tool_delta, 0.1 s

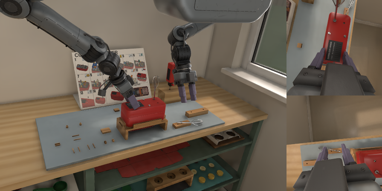R 239 473 960, 23 89 -39, -85 -1 -52, 46. L -12 478 906, 44 87 23, 46 0 -89, 60. Base. Camera 642, 3 44 90, 100 -7 0

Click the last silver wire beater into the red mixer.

R494491506514485467500 L500500502500500500500 B500500500
